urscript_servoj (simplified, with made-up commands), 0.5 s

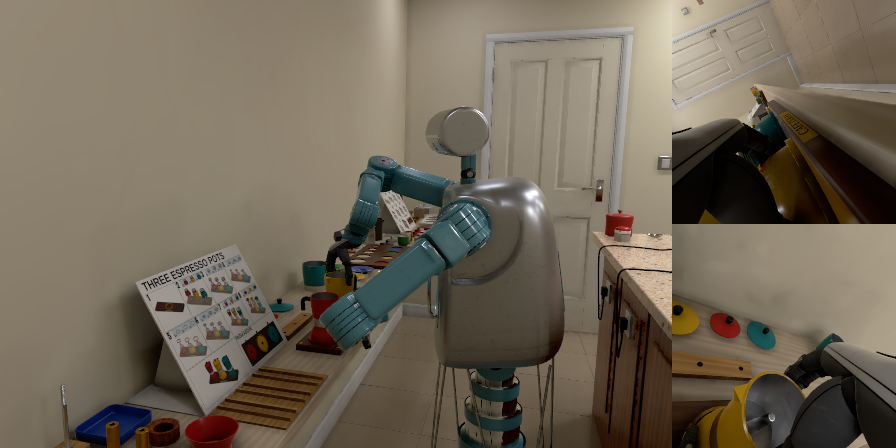R joints 117 8 -108 113 79 -100 144, 437 -50 155, -1 -1 -100, 75 -67 0, 77, tips 14 1 124, 24 93 125, 6 93 125. L joints 60 34 -98 119 -29 -34 4, 434 -44 44, 89 -30 -34, 31 95 0, 76, tips 15 -3 125, 23 -96 127, 6 -92 125. Torso joints 260. Base. Camera -18 1403 551, 30 -94 -16, -95 -31 0
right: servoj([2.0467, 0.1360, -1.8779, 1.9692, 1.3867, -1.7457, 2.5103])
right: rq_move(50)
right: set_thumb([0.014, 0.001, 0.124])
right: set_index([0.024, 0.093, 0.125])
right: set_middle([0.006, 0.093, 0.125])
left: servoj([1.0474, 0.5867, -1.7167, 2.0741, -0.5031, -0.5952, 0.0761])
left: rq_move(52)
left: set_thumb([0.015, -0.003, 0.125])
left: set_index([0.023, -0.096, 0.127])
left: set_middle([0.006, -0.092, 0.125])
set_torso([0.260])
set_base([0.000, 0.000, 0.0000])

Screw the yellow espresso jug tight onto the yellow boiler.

right: servoj([2.1334, 0.3812, -1.8703, 2.2072, 1.1545, -1.4213, 1.9113])
right: rq_move(9)
right: set_thumb([0.015, -0.008, 0.124])
right: set_index([0.024, 0.101, 0.126])
right: set_middle([0.006, 0.103, 0.126])
left: servoj([1.0553, 0.5832, -1.7216, 2.0763, -0.4941, -0.6038, 0.0681])
left: rq_move(92)
left: set_thumb([0.015, -0.045, 0.118])
left: set_index([0.022, -0.082, 0.129])
left: set_middle([0.006, -0.070, 0.122])
set_torso([0.258])
set_base([0.000, 0.000, -0.0001])
